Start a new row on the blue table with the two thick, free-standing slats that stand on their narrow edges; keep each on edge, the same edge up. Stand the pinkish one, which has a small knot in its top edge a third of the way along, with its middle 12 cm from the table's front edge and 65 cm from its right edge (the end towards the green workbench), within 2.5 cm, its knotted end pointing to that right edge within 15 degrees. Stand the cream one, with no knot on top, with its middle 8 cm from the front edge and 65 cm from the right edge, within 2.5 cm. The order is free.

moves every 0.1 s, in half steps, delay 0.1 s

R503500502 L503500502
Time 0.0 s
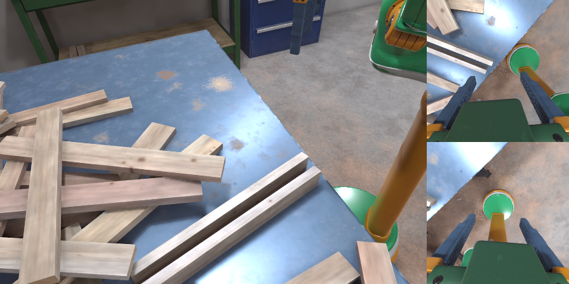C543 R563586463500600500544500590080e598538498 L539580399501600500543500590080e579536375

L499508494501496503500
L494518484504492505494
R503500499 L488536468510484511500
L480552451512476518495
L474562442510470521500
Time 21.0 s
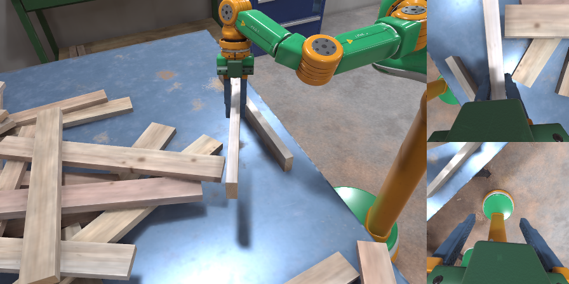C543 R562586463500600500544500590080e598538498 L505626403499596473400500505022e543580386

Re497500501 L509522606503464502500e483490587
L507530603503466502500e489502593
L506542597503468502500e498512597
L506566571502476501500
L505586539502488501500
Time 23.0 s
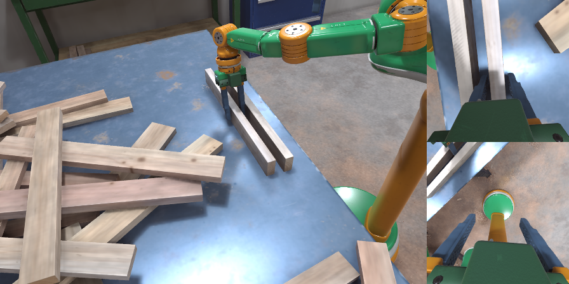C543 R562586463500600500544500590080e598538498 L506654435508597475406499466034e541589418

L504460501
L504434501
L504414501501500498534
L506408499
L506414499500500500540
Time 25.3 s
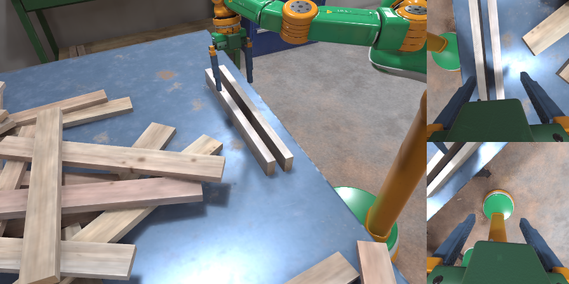C543 R563586463500600500544500590080e598538498 L506627435508597475406500466080e540576417

done
